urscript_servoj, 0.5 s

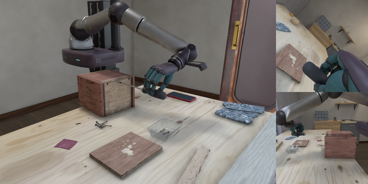R joints -85 76 29 46 94 -103 -63, 190 609 155, 44 -20 -87, 89 -5 46, 22, tips 15 27 124, 19 64 125, 4 65 124, -12 61 120, -28 61 109. Torso joints 743. Camera 825 1052 422, -73 -60 -32, -64 77 0
servoj([-1.4764, 1.3273, 0.5147, 0.8016, 1.6395, -1.7911, -1.0991])
rq_move(195)
set_thumb([0.015, 0.027, 0.124])
set_index([0.019, 0.064, 0.125])
set_middle([0.004, 0.065, 0.124])
set_ring([-0.012, 0.061, 0.120])
set_little([-0.028, 0.061, 0.109])
set_torso([0.743])

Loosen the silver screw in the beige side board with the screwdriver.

servoj([-1.2623, 1.2142, 0.7163, 0.9130, 1.8284, -1.6092, -1.1837])
rq_move(235)
set_thumb([0.015, 0.062, 0.110])
set_index([0.020, 0.042, 0.117])
set_middle([0.004, 0.054, 0.120])
set_ring([-0.012, 0.058, 0.119])
set_little([-0.028, 0.062, 0.109])
